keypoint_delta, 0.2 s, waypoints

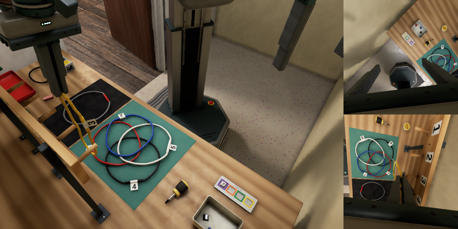R -255 333 360, -12 98 -13, -63 -18 -75, 6. L 262 244 351, 0 100 0, -96 0 -28, 128. Camera 724, -1 76 65, 100 1 0

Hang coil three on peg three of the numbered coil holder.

R480504475497500496504502506 L500500500500500500500500500
